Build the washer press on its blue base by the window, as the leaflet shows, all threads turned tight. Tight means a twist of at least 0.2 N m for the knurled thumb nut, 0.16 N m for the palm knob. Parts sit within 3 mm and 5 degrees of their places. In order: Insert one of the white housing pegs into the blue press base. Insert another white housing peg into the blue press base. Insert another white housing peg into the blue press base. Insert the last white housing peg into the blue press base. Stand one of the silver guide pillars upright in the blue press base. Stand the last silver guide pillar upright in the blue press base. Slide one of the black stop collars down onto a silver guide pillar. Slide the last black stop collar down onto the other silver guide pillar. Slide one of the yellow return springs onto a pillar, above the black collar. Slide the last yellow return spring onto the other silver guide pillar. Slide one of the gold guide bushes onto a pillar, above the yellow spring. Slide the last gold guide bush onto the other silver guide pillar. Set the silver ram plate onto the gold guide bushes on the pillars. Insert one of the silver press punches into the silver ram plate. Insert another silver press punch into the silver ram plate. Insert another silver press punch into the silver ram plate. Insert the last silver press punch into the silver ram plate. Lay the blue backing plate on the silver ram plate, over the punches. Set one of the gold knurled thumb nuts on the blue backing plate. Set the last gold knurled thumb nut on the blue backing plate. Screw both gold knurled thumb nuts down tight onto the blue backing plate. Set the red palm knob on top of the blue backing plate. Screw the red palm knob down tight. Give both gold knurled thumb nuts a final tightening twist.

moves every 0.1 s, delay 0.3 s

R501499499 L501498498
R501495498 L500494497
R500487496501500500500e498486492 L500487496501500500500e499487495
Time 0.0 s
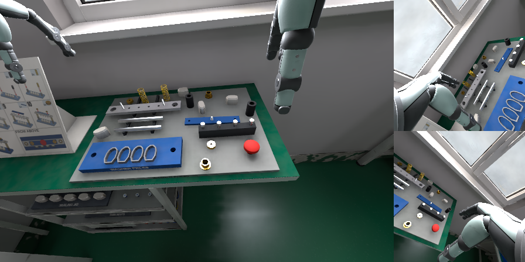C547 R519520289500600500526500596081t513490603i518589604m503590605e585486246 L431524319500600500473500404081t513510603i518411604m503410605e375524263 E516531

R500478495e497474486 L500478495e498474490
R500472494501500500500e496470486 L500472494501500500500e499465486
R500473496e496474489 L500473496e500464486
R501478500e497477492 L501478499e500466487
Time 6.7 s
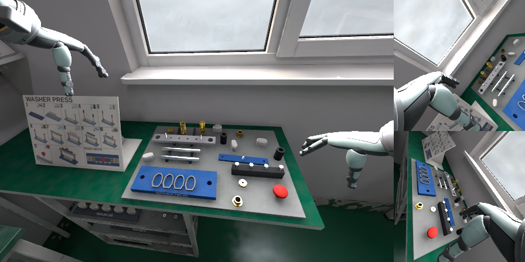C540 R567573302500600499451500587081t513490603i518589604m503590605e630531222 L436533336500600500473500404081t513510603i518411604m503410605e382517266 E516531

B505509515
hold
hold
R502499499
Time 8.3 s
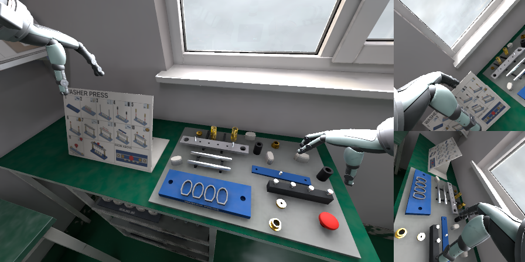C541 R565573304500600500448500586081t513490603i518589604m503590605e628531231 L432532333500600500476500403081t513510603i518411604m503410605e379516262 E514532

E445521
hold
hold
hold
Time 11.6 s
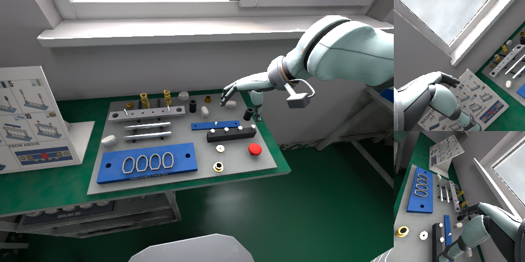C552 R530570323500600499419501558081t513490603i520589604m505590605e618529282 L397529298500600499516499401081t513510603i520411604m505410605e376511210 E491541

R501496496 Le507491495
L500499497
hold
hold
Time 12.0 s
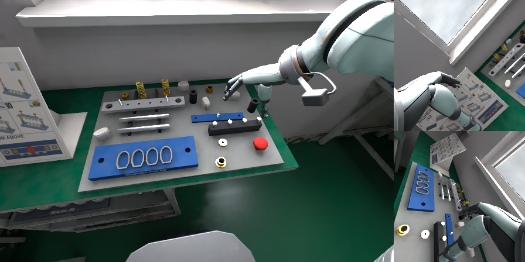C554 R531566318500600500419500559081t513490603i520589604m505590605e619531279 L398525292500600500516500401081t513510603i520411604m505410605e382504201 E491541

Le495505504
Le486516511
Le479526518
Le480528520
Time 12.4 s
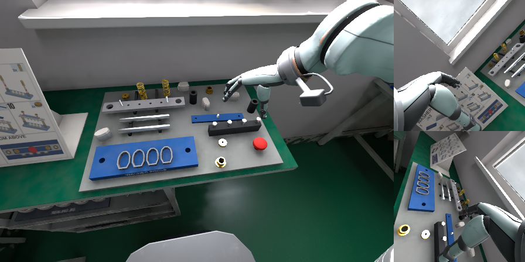C554 R531566318500600499419501558081t513490603i520589604m505590605e619532280 L398525293500600500516500401081t513510603i520411604m505410605e383503201 E491541

Le485523518
Le490517514
Le494510509
hold
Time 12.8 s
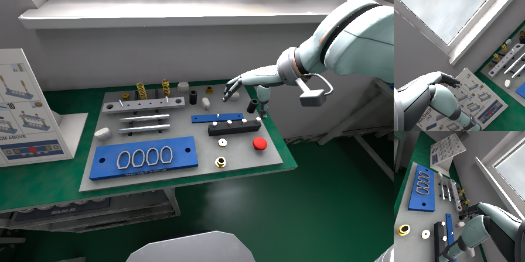C554 R531566318500600499419501558081t513490603i520589604m505590605e619532280 L398525293500600500516500401081t513510603i520411604m505410605e376512207 E491541

hold
hold
hold
R501500503500499500500t500502501i500495501m500497500 L502501501500499500500t500498501i500505501m500503500
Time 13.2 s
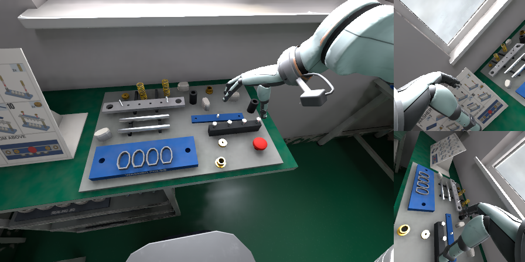C554 R531566318500600500419500559081t513490603i520589604m505590605e619532280 L398525293500600500516500401081t513510603i520411604m505410605e373516210 E491541

R503501509500497500500t500508501i500492501m500492500 L506505504500498500500t500492501i500511501m500508500
R505506523501492500500t500511501m500489500 L513516511500496500500t500488501i500514501m500512500
R507512537501487500500i500495500m500495500 L520528518500493500500t500489501i500512500m500512500
R509518548500484500500t500502500i500496500m500495500 L525538524500490500500t500491500i500509500m500512500
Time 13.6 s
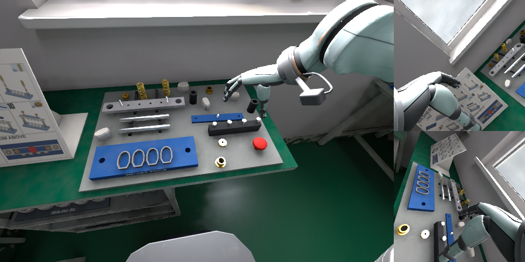C554 R531566319500600499418501557081t513490604i520586605m505588605e619532280 L399526294500600500517500401081t513510604i520414605m505412605e373517212 E491541

R511522554500482500500t500499499 L527545526500489500500t500495499i500504500m500505500
R511525554501481500500t500499499m500498500 L527548524501489500500t500497498i500503500m500505500
R511526553501481500500i500498500m500499500 L526550522501488500500t500503500i500501500m500501500
R510528551501481500500t500509501i500495501m500495500 L525551521501488500500t500494500i500506499m500506499
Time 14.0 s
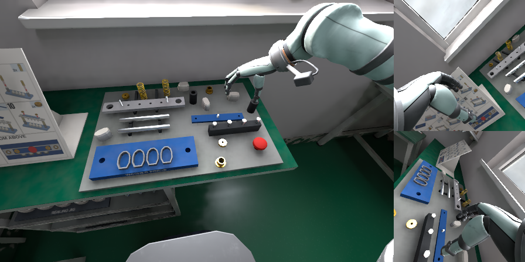C554 R535573337500600499408501539066t513500605i520578605m505579605e616539286 L408540302500600499529499404055t513496606i520429606m505427605e370526226 E491541

R509529548502482500500t500501500i500499500m500499500 L524552520500489500500t500498500i500501500m500502500e512530541
R507528539502486500500t500506500i500498500m500497500 L521553519500489500500e514535538
R505524527501491499500t500498499i500503499m500503500 L519553517501488500500t500499499i500499500m500501500
R503516514 L516551513501490499500t500488499i500505499m500506499
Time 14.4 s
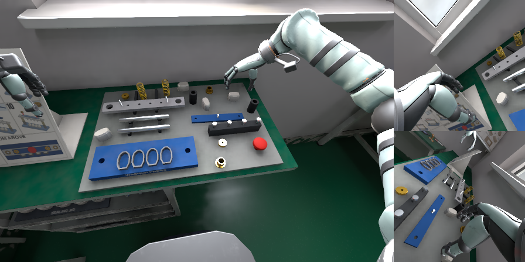C554 R539586361499600499401499511060t513503605i520575606m505575605e602551298 L419564313499600500545500411048t513493605i520433605m505432605e372536244 E491541

R501507504 L512545509501492499500t500499500i500499500m500499500
Rm500501500 L507533504t500501500m500498500
R500499498501500500500t500499500 L503521501500498500500
L501510500
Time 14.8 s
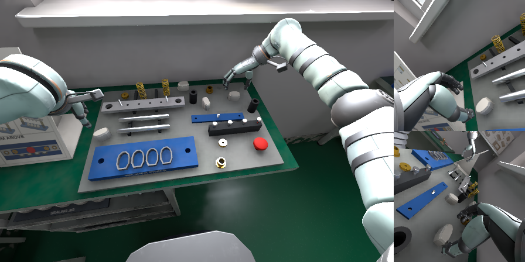C554 R541595371499600499400499499062t513502605i520577605m505577605e588556305 L427587320500600500559500419040t513487604i520435605m505435605e378549257 E491541

L500503499
R500498499 L500499499
hold
hold
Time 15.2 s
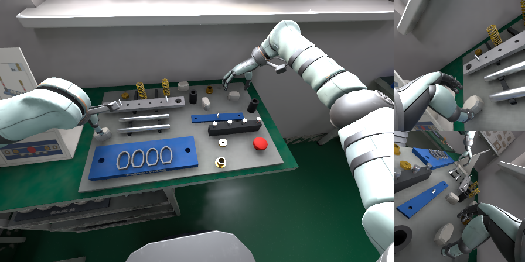C554 R541596371500600500400500499064t513501604i520578605m505578605e587556305 L428596321500600500562500421046t513490604i520431605m505432605e380556260 E491541

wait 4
L500497498
hold
hold
L500498499
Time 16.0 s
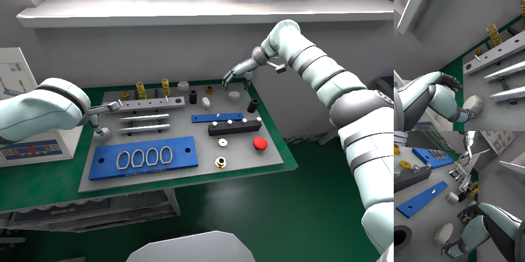C554 R541596371500600500400500499064t513501604i520578605m505578605e587556305 L428596321500600500562500421046t513490604i520431605m505432605e380556260 E491541

hold
Lt500497500i500503500m500502500
L500501498500501500500t500494500i500505500m500504500
L500505498m500505500
L501511498500501500500t500495500i500505500m500504500
L501516498t500496500i500505500m500504500
L500516498t500496500i500505500m500504500
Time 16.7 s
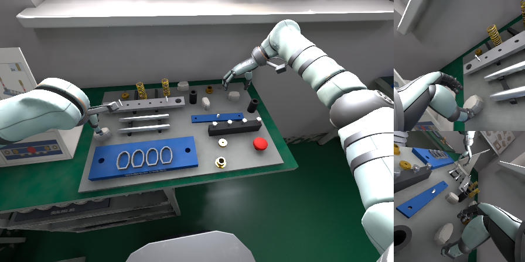C554 R541596371500600500400500499064t513501604i520578605m505578605e587556305 L428596321500600500561500421042t513488604i520434605m505433605e380556260 E491541

L500513498t500496500i500505500m500504500
L500507499t500496500i500505500m500504500
R500498498 L501502499t500496500i500505500m500504500
Lt500496500i500505500m500504500
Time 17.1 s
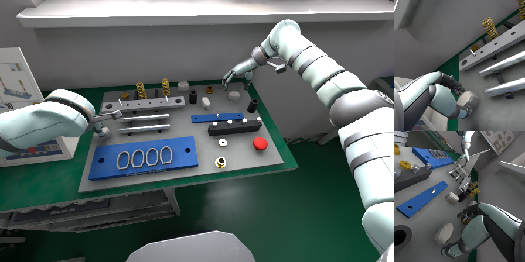C554 R541596371500600500400500499064t513501604i520578605m505578605e587556305 L428602321500600500560500420031t513482604i520440605m505439605e380560259 E491541

Lt500501500i500501500m500504501
Lt500498499i500502499m501500500
Lt501492498i500505499m500502499
Lt501486497i499507498m500504498
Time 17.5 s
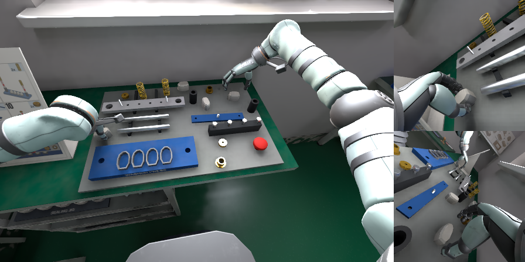C554 R541595371500600500400500499064t513501604i520578605m505578605e587556305 L428605321500600500560500420023t513479605i520444606m505443605e381562259 E491541

Lt501485497i499507498m499505498
L500497499i499508498m499506498
L500495499501502500500
L503487498501508500500m500506498
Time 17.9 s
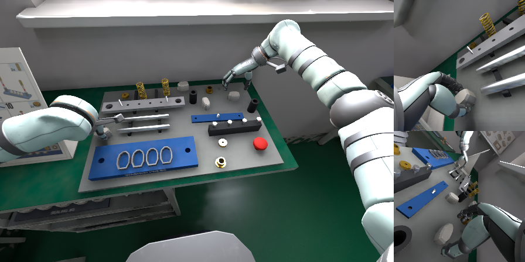C554 R541596371500600500400500499064t513501604i520578605m505578605e587556305 L428605321500600500560500420022t513479604i520445606m506444605e381562259 E491541

L507480495500516500500
L517477491500530500500
L525479487500541500500e492501485
L530482484500546500500e494505486
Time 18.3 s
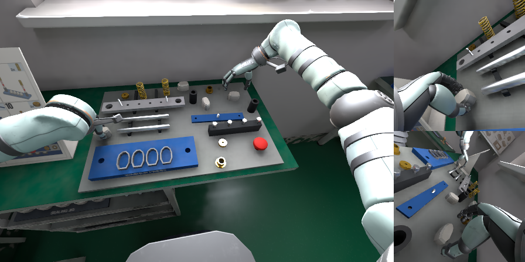C554 R541596371500600500400500499064t513501604i520578605m505578605e587556305 L428602320500600500556500417021t512478604i520445606m505444605e380561257 E491541

L533486483500548499500
L535490483500548499500
L535492482500548500500
L536494482500548500500
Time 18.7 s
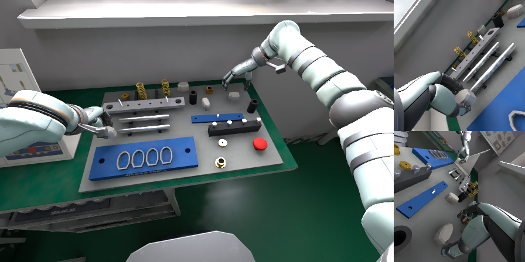C554 R541596371500600500400500499064t513501604i520578605m505578605e587556305 L438594316499600500503500400021t512478605i520445606m505444605e376560252 E491541

L536496482499548499500e513515516
L536498482499547499500e518518522
L535501483500544499500t503486496
L529505486500532499500
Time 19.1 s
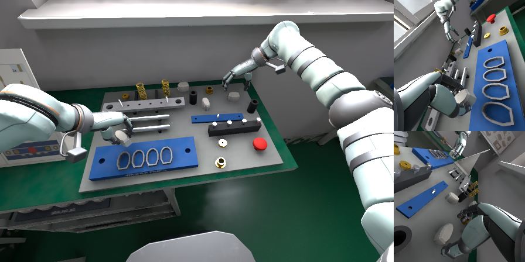C554 R541596371500600500400500499064t513501604i520578605m505578605e587557306 L454591308499600501435500424021t512478605i520445606m505444605e377562253 E491541

L521508489499519499500
L511508492499509500500
L504504496500503500500
L501501498
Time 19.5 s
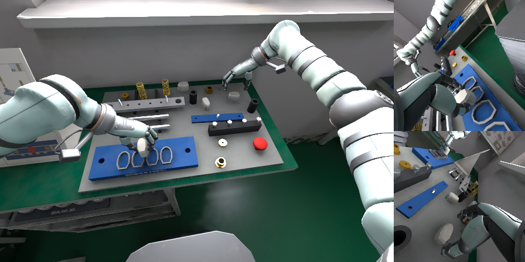C554 R541596371500600500400500499064t513501604i520578605m505578605e587556305 L468592301500600501403500476021t513478604i520445606m505444605e385568262 E491541

L500500499
hold
hold
hold
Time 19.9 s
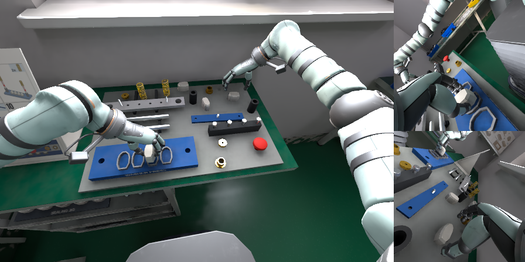C554 R541596371500600500400500499064t513501604i520578605m505578605e587556305 L471595300500600500401500484021t514478604i520445606m505444605e387571263 E491541

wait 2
L500499500
L500500500499499500500
L500501500499498501500
L501503500499498501500
L501504499
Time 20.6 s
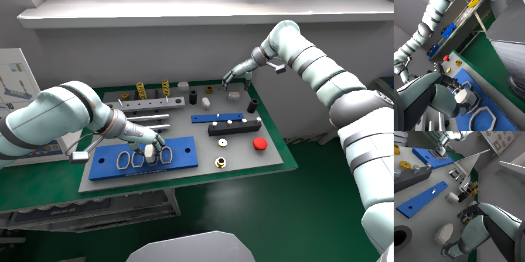C554 R541596371500600500400500499064t513501604i520578605m505578605e587556305 L471595300500600500401500484021t514478604i520445606m505444605e387571263 E491541

L500505499
L499506499
L500506499
L500503499t501487496i498509497
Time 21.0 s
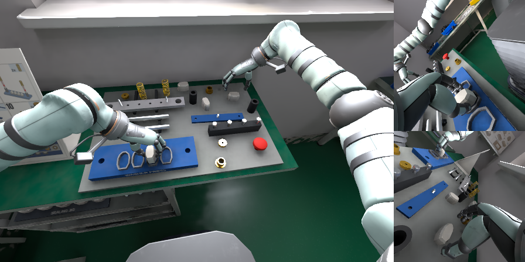C554 R541596371500600500400500499064t513501604i520578605m505578605e587556305 L471598300499600498402499482021t514478604i520445606m505444605e388572264 E491541

hold
hold
hold
hold
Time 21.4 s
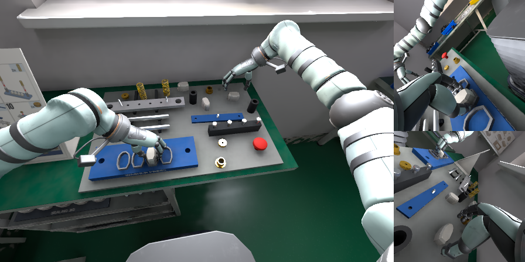C554 R541596371500600500400500499064t513501604i520578605m505578605e587556305 L471600300499600498402499482021t513478604i520445606m505445605e388573263 E491541

R499501498500499500500t500505500i500493500m500495500 L499499499t500493499i499504499m500503499
R499504498500498499500 L499498499t500499500i500500501m500500501
R499510497500498499500t500505500i500494500m500495500 Lt500501500i500499500m500499500
R498515497500498500500t500505500i500494500m500495500 L500496499t500501500i500498500m500498500
R499515498t500505500i500494500m500495500 L500491499t500502499i500498499m500498499
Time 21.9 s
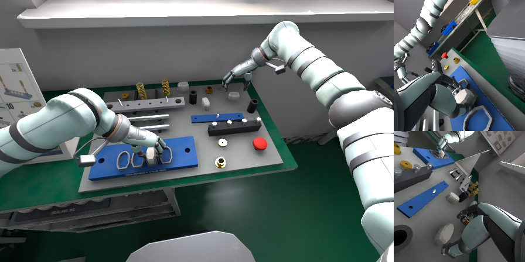C554 R541597371500600500400500498059t513503604i520574605m505575605e587557305 L471600300499600498402499482022t513479604i520445606m505445605e388573263 E491541

R500511498t500505500m500495500 L499486500t500503500i500497500m500497500
R500506498t500505500i500495500m500495500 L494479505t500508500i500491500m500492500
R500502498t500504500i500496500m500495500 L486474512t500506500
Rt500499500i500501500m500495500 L476473522501500500500
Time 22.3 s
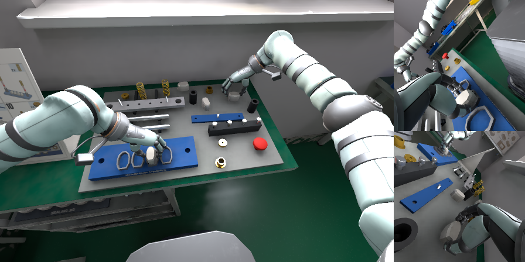C554 R540603371500600500400500496046t513509604i520567605m505569605e586560305 L471597300499600498402499482026t513481604i520443605m505442605e388572263 E491541

Rm500495500 L468475530m500498500e496487500
Rt500501500i500500501m500499500 L468483530501500500500m500499500
Rt500508499i500497500m500499499 L474492524
Rt501513499i500494500m500497499 L484499514501499500500
